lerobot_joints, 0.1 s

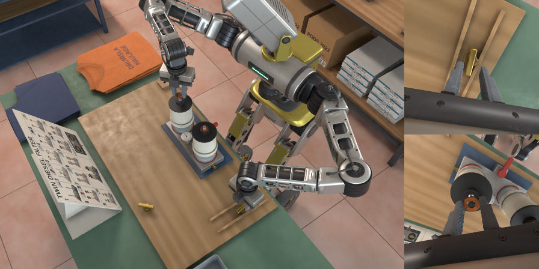R joints 125 50 -101 121 117 -92 38, 337 -172 246, 0 0 -100, -53 85 0, 27. L joints 100 55 -109 112 -89 78 -124, 408 234 74, 0 0 -100, 1 100 0, 28. Torso joints 344. Base. Camera 849 550 1262, -37 -43 -82, -74 67 -2
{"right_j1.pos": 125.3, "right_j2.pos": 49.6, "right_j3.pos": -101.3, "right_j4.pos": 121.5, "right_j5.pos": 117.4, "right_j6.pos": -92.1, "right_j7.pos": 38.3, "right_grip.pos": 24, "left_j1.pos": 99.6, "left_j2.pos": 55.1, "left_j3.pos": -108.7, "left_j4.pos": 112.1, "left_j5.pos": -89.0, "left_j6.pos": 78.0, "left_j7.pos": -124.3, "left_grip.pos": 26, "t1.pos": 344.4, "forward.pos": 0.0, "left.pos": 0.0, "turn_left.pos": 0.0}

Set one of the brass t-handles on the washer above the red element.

{"right_j1.pos": 124.8, "right_j2.pos": 49.8, "right_j3.pos": -101.5, "right_j4.pos": 121.8, "right_j5.pos": 116.8, "right_j6.pos": -91.7, "right_j7.pos": 38.3, "right_grip.pos": 19, "left_j1.pos": 98.3, "left_j2.pos": 54.7, "left_j3.pos": -109.1, "left_j4.pos": 111.9, "left_j5.pos": -90.1, "left_j6.pos": 76.9, "left_j7.pos": -123.4, "left_grip.pos": 26, "t1.pos": 344.3, "forward.pos": 0.0, "left.pos": 0.0, "turn_left.pos": 0.0}
